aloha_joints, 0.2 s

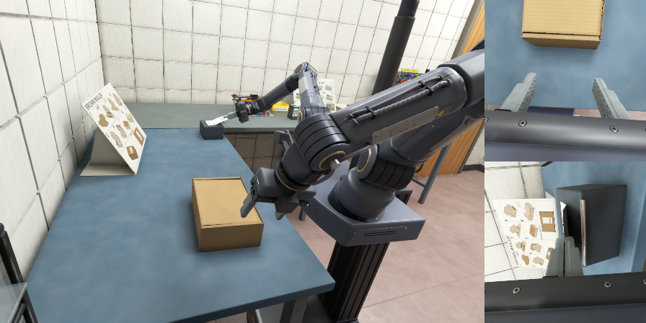R joints 106 46 39 77 50 57 -36, 327 -685 108, 94 9 -34, -34 -3 -94, 0. L joints 65 17 53 107 -7 55 -103, 418 284 183, 17 -42 -89, -98 -3 -17, 72. Torso joints 577. Base. Camera 598 723 516, -24 -87 -42, -97 22 10
[1.135, 0.291, 0.924, 1.864, -0.126, 0.955, -1.789, 0.66, 1.852, 0.807, 0.686, 1.344, 0.872, 0.997, -0.631, 0.00, 0.577, 0.000, 0.000, 0.000]

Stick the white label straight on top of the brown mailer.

[1.136, 0.291, 0.924, 1.864, -0.126, 0.954, -1.790, 0.66, 1.844, 0.736, 0.697, 1.359, 0.887, 1.000, -0.577, 0.00, 0.578, 0.000, 0.000, 0.000]
